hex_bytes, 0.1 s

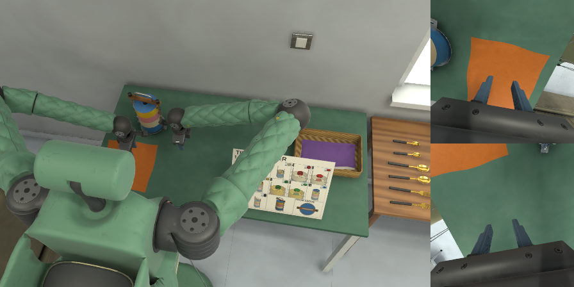R -218 1521 908, 0 100 0, 17 0 99, 42. L -456 1546 891, 0 100 -1, -16 -1 -99, 40. Base. Camera 1672, -4 86 51, 100 5 0

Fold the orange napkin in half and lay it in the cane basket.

8F57848568008008009DF6F5836829800800800A2C800800800
